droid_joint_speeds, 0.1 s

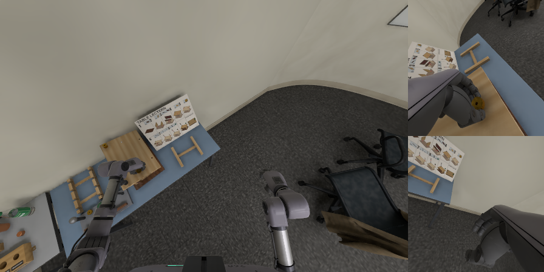R joints -35 8 138 0 -70 0, 273 -305 354, -6 -12 -99, 99 8 -7, 40, tips 15 19 124, 23 74 125, 5 74 125, -11 40 66, -27 38 59. L joints -7 27 87 44 -67 -56, 355 416 188, -16 21 -96, -64 72 27, 22, tips 15 -27 125, 22 -65 125, 5 -64 124, -12 -43 55, -28 -40 50. Torso joints 765. Base. Head 0 67. Camera 218 0 1074, 39 0 -92, 0 -100 0

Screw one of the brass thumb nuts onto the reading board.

[0.00, 0.00, 0.00, 0.00, 0.00, 0.00, 0.58, 0.000, 0.000, 0.000, 0.000, 0.000, 0.000, 0.000, 0.000, 0.000, 0.000, 0.000, 0.000, 0.000, 0.000, 0.000, 0.91, -0.22, -1.05, -0.02, -1.43, -2.11, 0.93, 0.000, 0.000, 0.000, 0.000, 0.000, 0.000, 0.000, 0.000, 0.000, 0.000, 0.000, 0.000, 0.000, 0.000, 0.000, 0.000, 0.000, 0.000, 0.00, 0.00, 0.00]
